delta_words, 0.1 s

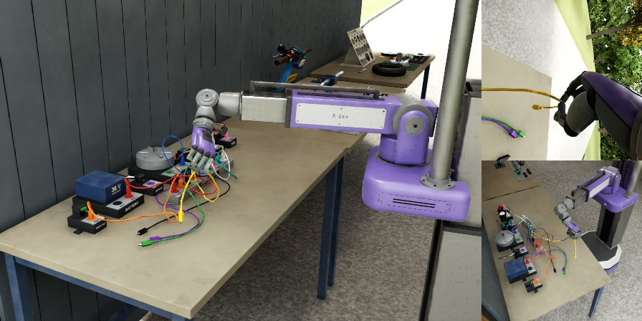R -128 587 1373, -47 85 -24, 43 -1 -90, 0, tips 18 40 103, 20 54 103, 7 33 70, -8 28 64, -17 31 56. Base. Camera 805, 0 37 93, 100 -1 0

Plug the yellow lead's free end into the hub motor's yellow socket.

R right 9 down 5 near 32 ccw 11 open 1t501511494i502489492m500500500r500500498l501500502 B500500500
